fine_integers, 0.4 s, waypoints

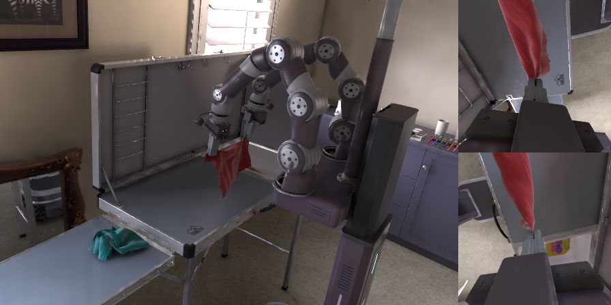R 405 -80 1029, 12 4 -99, 99 -2 12, 2. L 404 160 1028, 12 -1 -99, -90 42 -12, 2. Base. Camera -379 1268 1580, 50 -78 -37, -81 -57 11
40458,-7969,102856,21932,21653,1789,212,40374,15998,102810,-16406,25642,-1189,231,0,0,0

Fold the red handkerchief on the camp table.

43816,-7899,98658,22093,21805,1141,0,43840,16009,98600,-16643,26015,-635,431,1,37,0
